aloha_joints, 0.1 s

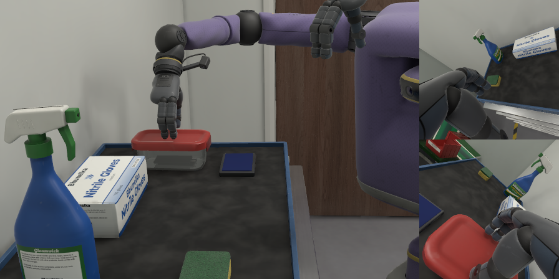R joints 102 63 -94 80 110 -58 -30, 574 -388 1050, 1 1 -100, 75 66 1, 56, tips 17 5 106, 26 77 106, 7 77 106. L joints 123 8 -80 90 81 -99 81, 468 -28 1249, 0 0 -100, -100 0 0, 83, tips 17 11 104, 26 -92 107, 7 -92 107. Torso joints 351. Camera 1153 491 1391, -57 -75 -34, -78 62 -5
[2.147, 0.134, -1.396, 1.579, 1.406, -1.724, 1.418, 1.00, 0.017, 0.011, 0.104, 0.026, -0.092, 0.107, 0.007, -0.092, 0.107, 1.772, 1.103, -1.645, 1.392, 1.925, -1.009, -0.521, 0.68, 0.017, 0.005, 0.106, 0.026, 0.077, 0.106, 0.007, 0.077, 0.106, 0.351]

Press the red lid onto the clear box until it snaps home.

[2.147, 0.134, -1.397, 1.579, 1.405, -1.724, 1.418, 1.00, 0.017, 0.011, 0.104, 0.026, -0.092, 0.107, 0.007, -0.092, 0.107, 1.770, 1.102, -1.644, 1.390, 1.926, -1.007, -0.523, 0.73, 0.017, 0.002, 0.106, 0.026, 0.079, 0.106, 0.007, 0.079, 0.106, 0.351]
